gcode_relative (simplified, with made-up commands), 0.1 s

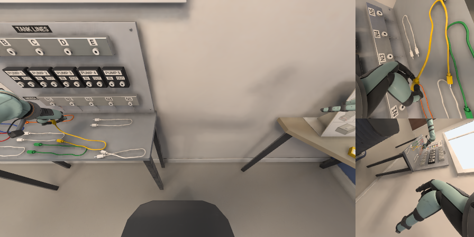R 343 -443 1155, 45 -12 -88, 26 97 0, 60, tips 13 -11 103, 13 89 104, 5 36 63. L 461 551 966, 11 61 -79, -70 61 37, 3, tips 14 -28 89, 15 -50 92, 5 -38 53. Base. Head 0 43. Camera 132 0 1379, 65 0 -76, 0 -100 0

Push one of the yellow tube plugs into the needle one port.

T1 G91 G1 X0.0 Y0.0 Z0.0 A0.0 B0.0 C0.0 S60.7
T2 G91 G1 X0.9 Y9.3 Z-0.5 A2.5 B2.8 C-4.6 S0.0
